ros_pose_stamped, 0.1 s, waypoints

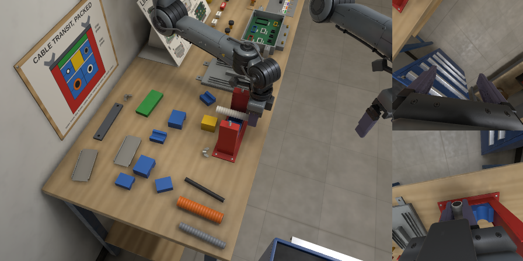R 376 -16 83, 1 0 -100, 81 -58 0, 24. L 610 197 276, 0 0 -100, 0 100 0, 94. Base. Camera 926 -366 894, -56 15 -81, 27 96 0
right_pose: {position: {x: 0.3758, y: -0.0157, z: 0.0830}, orientation: {x: -0.889, y: -0.458, z: -0.003, w: 0.000}}
right_gripper: {position: 0.0237}
left_pose: {position: {x: 0.6105, y: 0.1969, z: 0.2763}, orientation: {x: 0.000, y: 1.000, z: 0.000, w: 0.000}}
left_gripper: {position: 0.0940}
base: {forward: 0.0000, left: 0.0000, turn_left: 0.000}

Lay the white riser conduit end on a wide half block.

right_pose: {position: {x: 0.3758, y: -0.0161, z: 0.0648}, orientation: {x: -0.889, y: -0.458, z: -0.003, w: 0.000}}
right_gripper: {position: 0.0195}
left_pose: {position: {x: 0.6103, y: 0.1972, z: 0.2762}, orientation: {x: 0.000, y: 1.000, z: 0.000, w: 0.000}}
